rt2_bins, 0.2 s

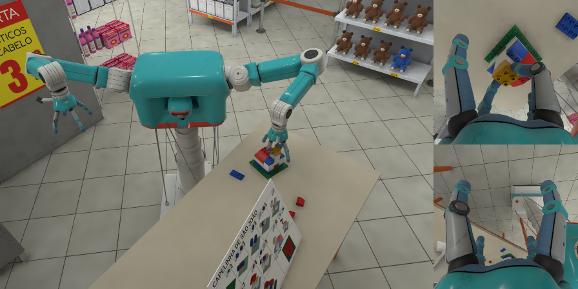R 327 -393 326, 0 0 -100, -70 71 0, 126, tips 0 -73 123, 72 0 123, 0 72 123, -72 0 123. L 325 413 122, 2 0 -100, 57 -82 1, 25, tips 0 20 122, 75 0 122, 0 -19 122, -75 0 122. Base. Camera 1314 167 1137, -71 -1 -70, 2 100 -3

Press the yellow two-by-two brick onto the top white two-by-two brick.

0 128 128 128 128 128 128 0 128 128 128 128 128 128 128 128 128 128 128 128 127 128 125 128 128 128 235 128 128 128 128 128 128 128 128 128 128 128 128 128 128 128
